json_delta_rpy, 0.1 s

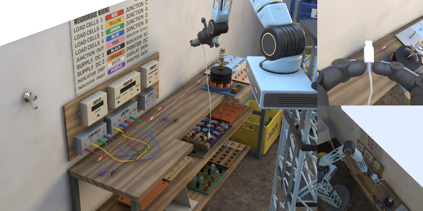R 323 -729 1177, 24 -76 -60, -93 -37 9, 8, tips 0 -18 158, 30 94 176, 0 13 161, -30 95 176. Base. Camera 536 1766 2041, 1 -89 -45, -100 -1 1

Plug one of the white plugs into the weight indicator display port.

{"arm": {"position": {"x": 2.3, "y": 1.0, "z": 19.3}, "rotation": {"roll": -0.9, "pitch": -0.3, "yaw": 1.6}, "grip": 0.00}}
